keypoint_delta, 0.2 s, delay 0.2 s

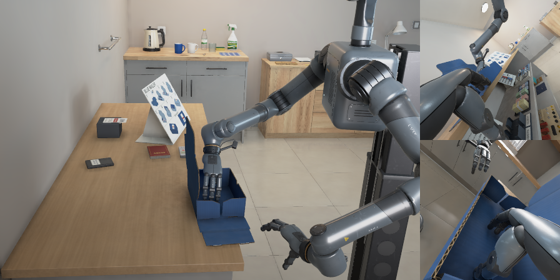R 32 701 1405, -6 100 -2, 3 -2 -100, 80, tips 17 -3 123, 28 93 125, 6 94 124, -17 94 121. L 229 732 1110, -43 76 50, 28 63 -72, 96, tips 17 13 122, 29 -106 123, 6 -107 124, -18 -107 121. Base. Camera 1519, 1 34 94, 100 -3 0

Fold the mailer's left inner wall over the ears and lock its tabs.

R500515502501500495500501504t500503500i500500500m500500500r500500500 L488566505483492510481479496t500500500i500499499m500500500r500500500 B500500500
